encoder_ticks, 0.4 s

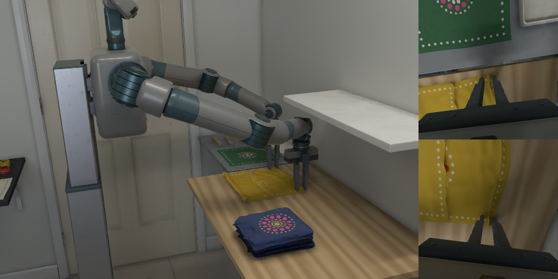R joints 65 13 -79 56 -113 80 -47, 727 -104 14, 1 0 -100, 100 0 1, 23. L joints 76 20 -103 64 85 -67 -44, 714 155 14, 0 0 -100, 100 0 0, 23. Torso joints 779. Base. Camera -31 -1631 764, 23 92 -30, 97 -26 -5
2791,2199,1146,2689,763,2960,1508,23,2910,2275,870,2771,3018,1282,1550,23,779,0,0,2048

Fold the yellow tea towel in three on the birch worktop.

2786,2208,1144,2710,760,2960,1520,13,2909,2281,868,2789,3012,1283,1563,13,779,0,0,2048
